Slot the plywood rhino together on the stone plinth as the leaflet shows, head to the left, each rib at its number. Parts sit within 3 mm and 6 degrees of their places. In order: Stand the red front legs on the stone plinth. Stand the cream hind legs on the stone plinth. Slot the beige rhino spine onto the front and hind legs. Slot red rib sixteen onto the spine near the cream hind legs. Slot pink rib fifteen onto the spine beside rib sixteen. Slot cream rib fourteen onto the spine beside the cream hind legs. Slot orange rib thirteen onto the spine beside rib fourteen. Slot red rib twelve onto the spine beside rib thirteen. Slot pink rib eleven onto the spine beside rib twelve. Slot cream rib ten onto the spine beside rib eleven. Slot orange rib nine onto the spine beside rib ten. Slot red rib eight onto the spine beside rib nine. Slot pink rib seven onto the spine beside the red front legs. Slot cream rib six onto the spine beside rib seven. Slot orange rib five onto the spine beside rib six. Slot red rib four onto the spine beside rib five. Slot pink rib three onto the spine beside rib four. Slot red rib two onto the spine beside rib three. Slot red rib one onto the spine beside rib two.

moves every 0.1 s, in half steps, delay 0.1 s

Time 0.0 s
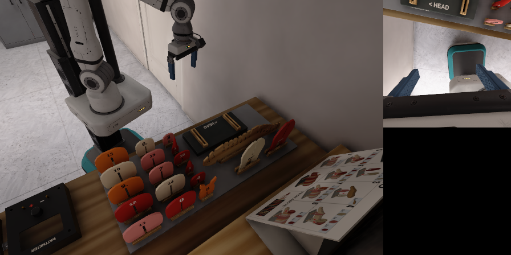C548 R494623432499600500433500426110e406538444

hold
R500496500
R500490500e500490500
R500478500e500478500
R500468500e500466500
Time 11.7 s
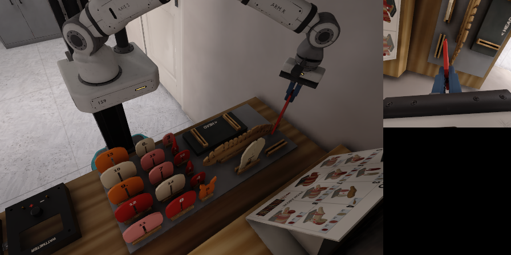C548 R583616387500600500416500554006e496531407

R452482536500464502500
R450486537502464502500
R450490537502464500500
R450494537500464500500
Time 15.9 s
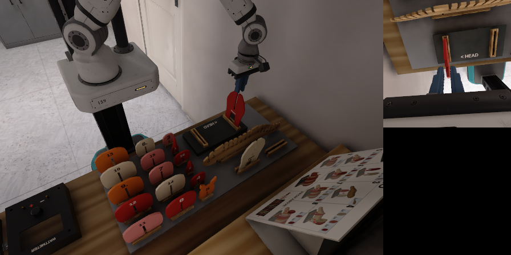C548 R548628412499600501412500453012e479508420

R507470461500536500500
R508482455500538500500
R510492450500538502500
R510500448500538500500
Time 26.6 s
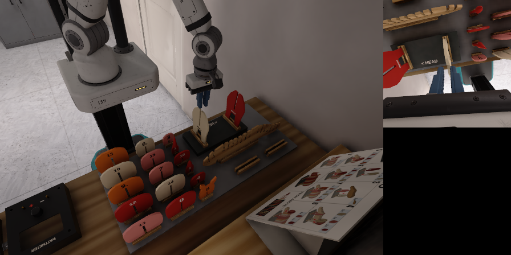C548 R511628389500600500410500457012e458495410

R543490489500538502500
R545502488500538500500
R545510490500536498500
R543514490500536500500
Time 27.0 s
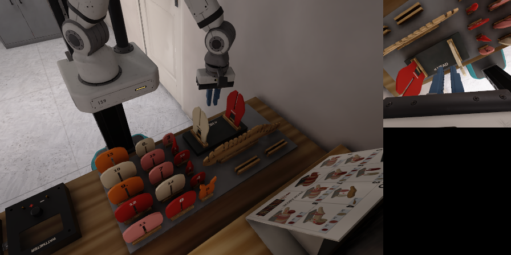C548 R520625387499600500401499486012e462497409

R543516490500538500500
R543520489500538500500
R541522489500536498500
R541522489500536498500
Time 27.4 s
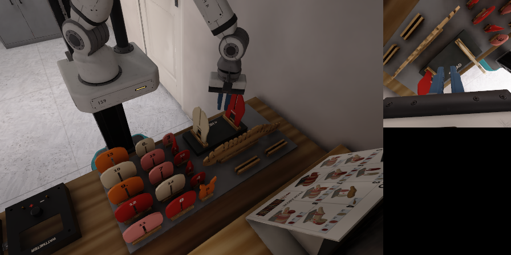C548 R530628385499600500401499514012e469503407

R541522491500536500500
R539524491500536500500
R539526491500538500500
R539526489500538498500
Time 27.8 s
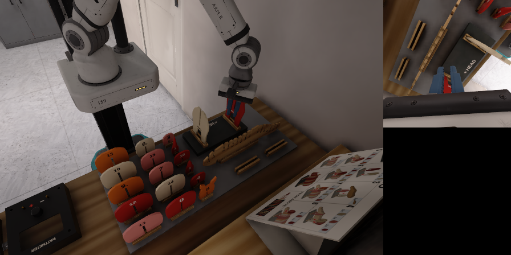C548 R538633383499600500408499539012e476509405

R539526489500536498500
R535528492500536500500
R533532494500536500500
R531534494500536500500
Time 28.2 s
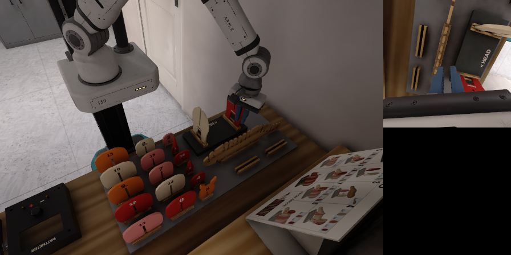C548 R546639380499600501422499563012e483516402

R527534493500534500500
R519532494500530500500
R510528497500524498500
R504524499500516498500
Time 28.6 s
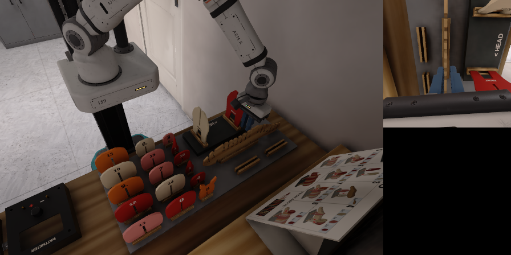C548 R552646379499600501441499580012e489524401

R500520500
R500514500500502500500
hold
hold
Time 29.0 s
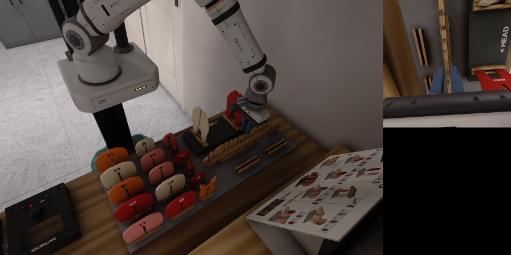C548 R553651379499600501447499585012e491526400

hold
hold
R500510500500500500512
R500520500
R500530500
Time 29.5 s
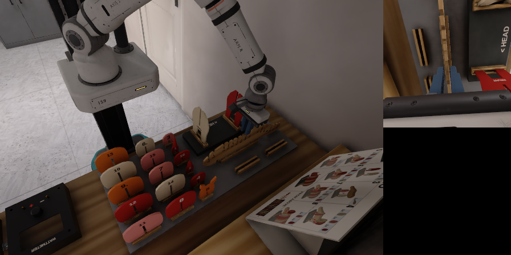C548 R553651379499600501447499585012e491527400

R500536500
R500538502
R500534500
R500526500
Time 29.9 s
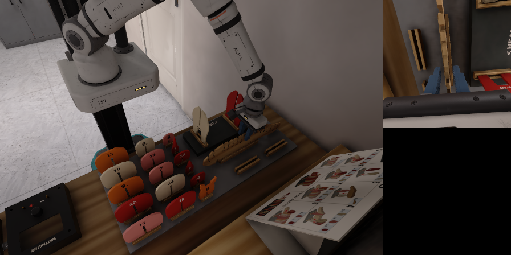C548 R553659379499600501447499585024e494531399

R500514500
R500506500
hold
R500500500
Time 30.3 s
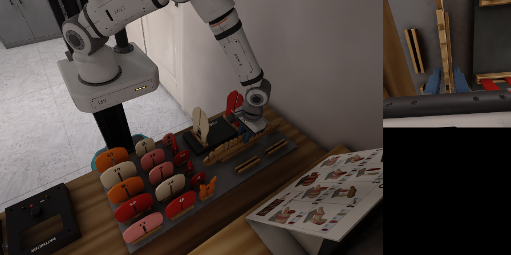C548 R553662379499600501447499585024e495534398

hold
R500500500500500500477
hold
hold
hold
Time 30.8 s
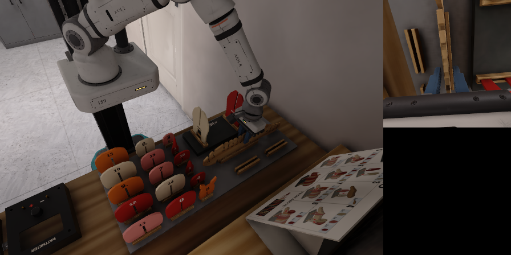C548 R553663379499600501447499585018e495534398

R498498502
hold
R500498500
R500492500
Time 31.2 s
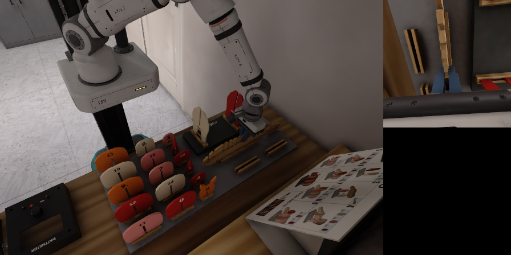C548 R553663379499600501447499585006e495534399

R500486500
R500474500
R500460500
R500444500
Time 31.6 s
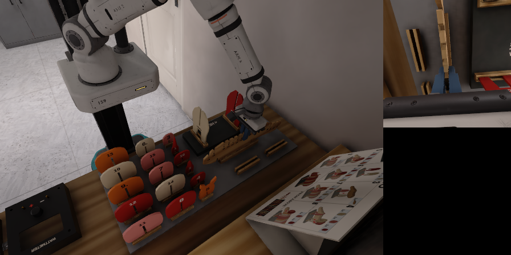C548 R553659379499600501447499585006e494532399

R498432502
R497418506
R493408511
R490404515
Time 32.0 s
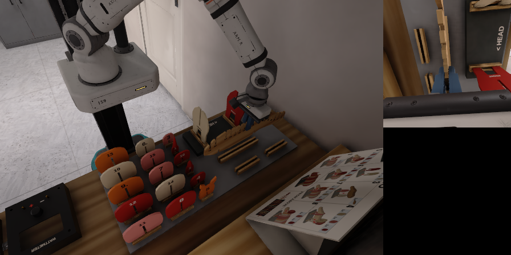C548 R552644380499600501447499585006e489523401

R485404522
R478408533
R473412544
R467424557
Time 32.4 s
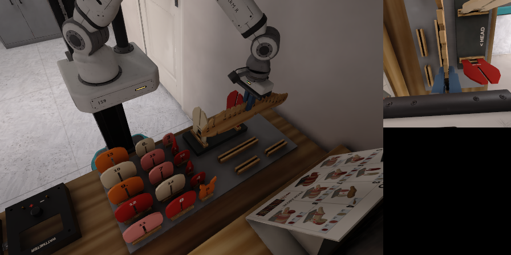C548 R549624385499600501447499585006e479511406

R462436565
R458448566
R460462564
R468486552
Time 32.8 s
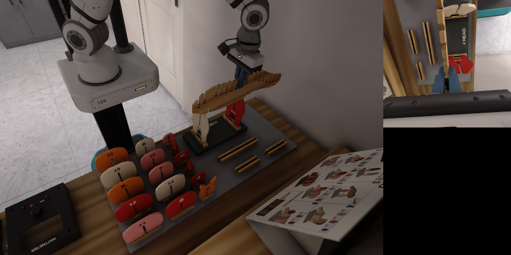C548 R540611399500600500447499585006e468500414

R477508537
R488518520
R497516506
R500510502
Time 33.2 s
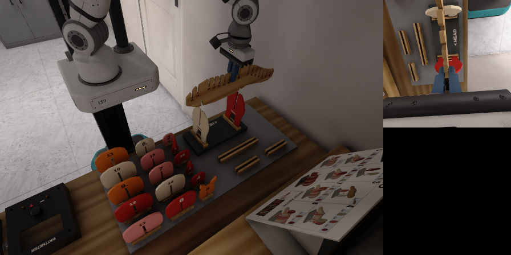C548 R536612405499600501447499585006e464497418

hold
hold
hold
R500502498
R500506498
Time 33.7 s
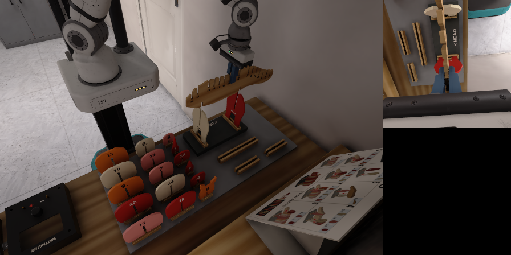C548 R536613405499600501447499585006e464498418

R500518500
R500528500
R500534500
R500536500
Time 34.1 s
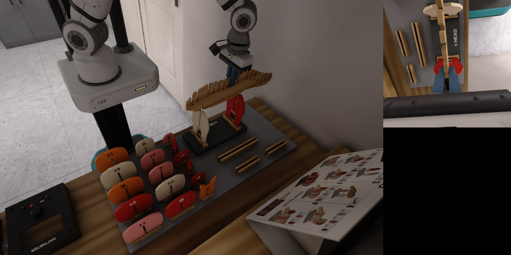C548 R536618405499600501447499585006e466499418

R498540500
R498542500
R500550500
R500554500
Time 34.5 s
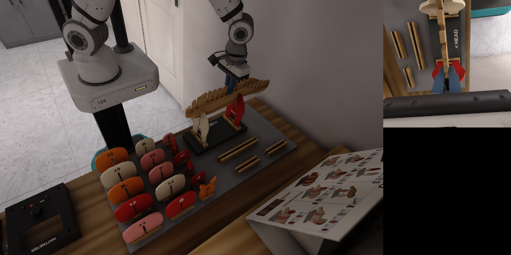C548 R536627405499600501447499585006e471502417

R500552500
R500544500
R500538500
R498536500
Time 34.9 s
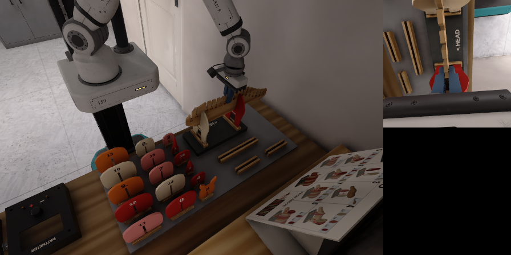C548 R536638405499600501447499585006e477507416

R500530500
R500522500
R500512500
hold
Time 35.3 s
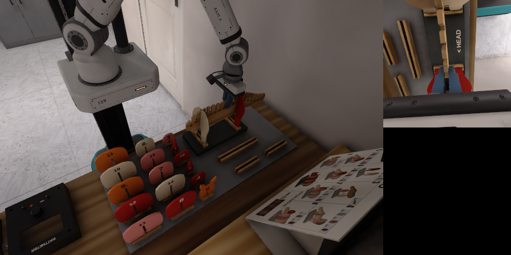C548 R536644405499600501447499585006e481511415

hold
R500502500500500500510
R500502500500500500506
hold
hold
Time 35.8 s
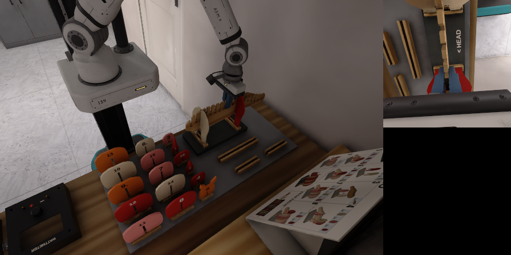C548 R536644405499600500447499585011e481511415

R498494500
R498484500
R500470500
R500454500
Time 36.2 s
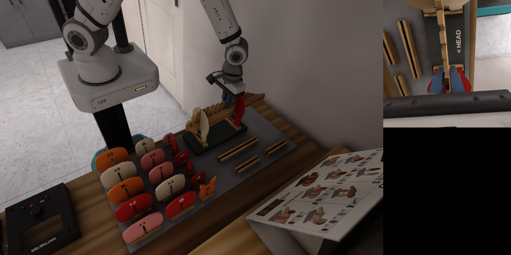C548 R536643405499600501447499585012e481510415

R495438495
R484428486502500498500
R466438468
R445464447503500496500
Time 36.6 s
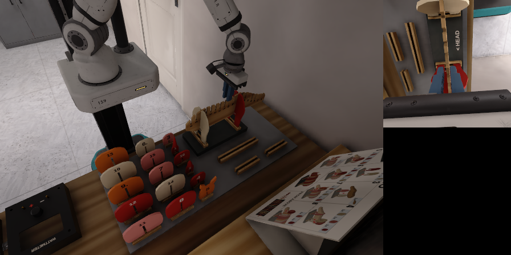C548 R536633404500600501447499585012e473504415

R431488434503500496500
R427502431503500496500
R427510431503500496500
R429516432501500496500
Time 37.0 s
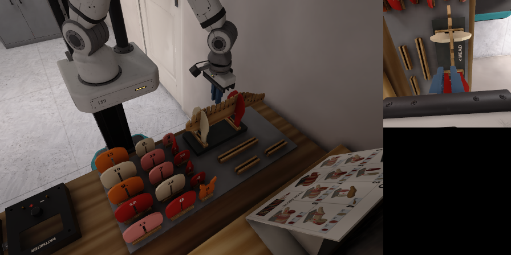C548 R524626393503600503447499585012e462497410

R431520432501500496500
R431522432501500496500
R431530434503500496500
R433538436503500496500
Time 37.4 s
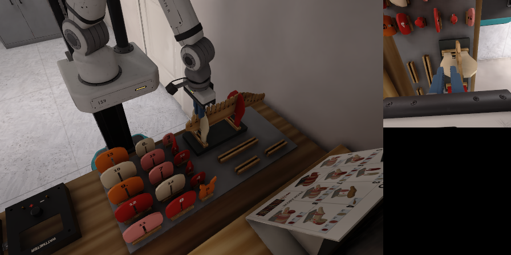C548 R509630379507600506447499585012e456496401

R438550441501500496500
R445562447501500496500
R454570457501500496500
R468574468501500496500
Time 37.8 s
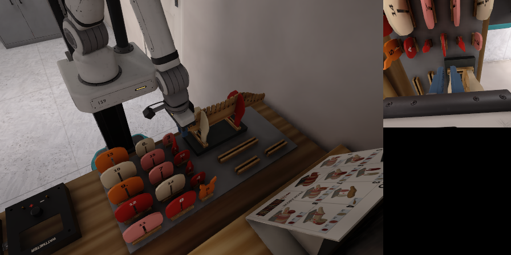C548 R494640364511599508447499585012e455500389

R479570480
R491560491502500498500
R498544498
R500528500
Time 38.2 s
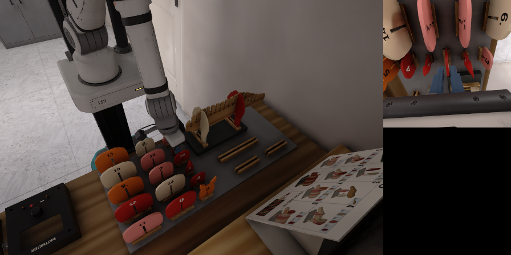C548 R489655360514599510447499585012e459510377

R500516502
hold
hold
hold
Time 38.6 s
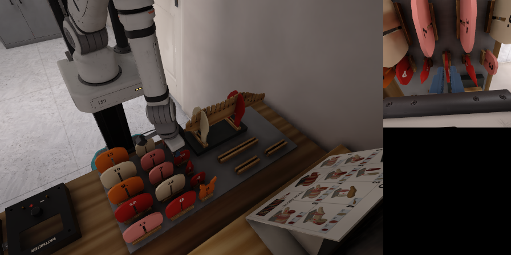C548 R489659360514598510447499585012e461513375

R502504500500500500512
R504512501
R504522503
R504526503
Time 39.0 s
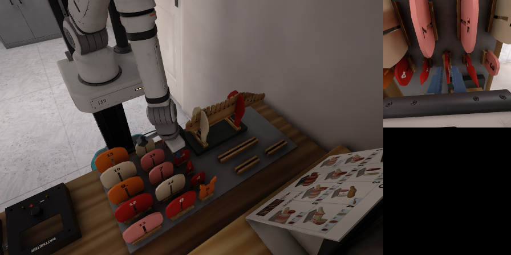C548 R490661360514598510447499585021e462514374

R504528501
R502526502
R502518502
R502510502
